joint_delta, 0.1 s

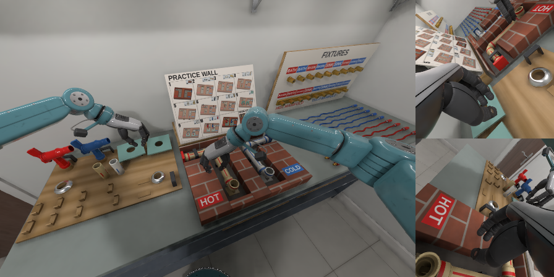R joints 80 32 -79 101 93 -62 -29, 445 -28 92, 0 -1 -100, -4 100 -1, 24, tips 15 28 124, 23 67 126, 6 68 125. L joints 91 56 -87 82 115 -61 -52, 547 275 119, 1 -1 -100, -36 93 -2, 11, tips 15 -34 124, 24 -60 125, 6 -60 125. Torso joints 299. Base. Head 0 43. Camera 154 0 510, 73 0 -68, 0 -100 0

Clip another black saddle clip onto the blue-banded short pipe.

R506387494413511488457503t500498500i500501500m500500500 L493531521451523445431501t500500500i500500500m500500499 B500500500
